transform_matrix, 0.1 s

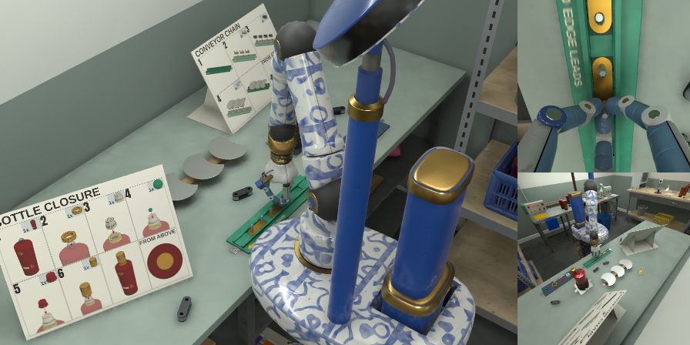R 316 -178 35, -1 0 -100, 83 -56 -1, 3, tips 0 -9 146, 10 5 146, -8 5 147. Base. Camera -427 945 1253, 45 -62 -64, -81 -59 0
matrix: 0.562 0.827 -0.008 0.316 0.827 -0.562 0.002 -0.178 -0.003 -0.008 -1.000 0.035; gripper: 0.003; thumb: 0.000 -0.009 0.146; index: 0.010 0.005 0.146; middle: -0.008 0.005 0.147
base: 0.000 0.000 0.000

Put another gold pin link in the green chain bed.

matrix: 0.562 0.827 -0.008 0.316 0.827 -0.562 0.003 -0.178 -0.002 -0.009 -1.000 0.032; gripper: 0.000; thumb: 0.001 -0.003 0.143; index: 0.001 0.001 0.142; middle: 0.000 0.000 0.143
